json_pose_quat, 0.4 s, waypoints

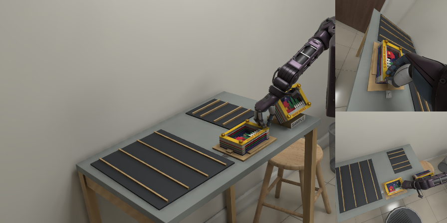R 378 -161 70, 0 0 -100, 73 68 0, 5, tips 13 29 104, 18 45 105, 4 48 105, -11 42 102, -23 43 92. Base. Camera -118 1226 834, 50 -75 -42, -85 -51 -11
{"arm": {"position": [0.378, -0.161, 0.070], "rotation": [0.000, 0.399, 0.917, 0.001], "gripper": 0.005, "thumb": [0.013, 0.029, 0.104], "index": [0.018, 0.045, 0.105], "middle": [0.004, 0.048, 0.105], "ring": [-0.011, 0.042, 0.102], "little": [-0.023, 0.043, 0.092]}, "base": [0.000, 0.000, 0.000]}

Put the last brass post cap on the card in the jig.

{"arm": {"position": [0.377, -0.161, 0.070], "gripper": 0.006, "thumb": [0.013, 0.028, 0.104], "index": [0.018, 0.046, 0.105], "middle": [0.004, 0.049, 0.105], "little": [-0.023, 0.044, 0.092]}}
